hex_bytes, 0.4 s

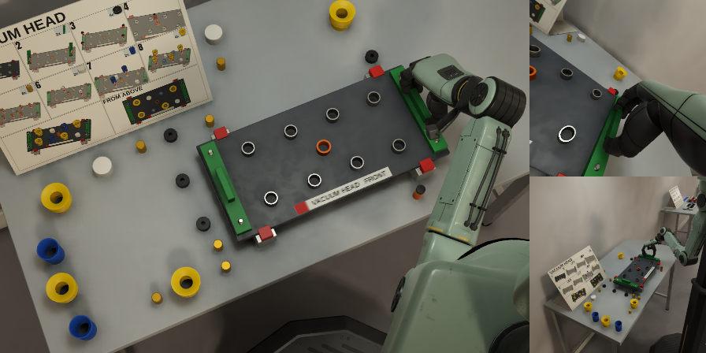R 314 1315 608, 0 100 0, -39 0 92, 59, tips 20 16 149, 31 97 150, 8 90 150, -14 52 67. Base. Camera 2245, 1 94 33, 100 -1 0

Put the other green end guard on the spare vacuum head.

7FE80583A8008008007C57E975780E81489A80D800800800800800800800800800
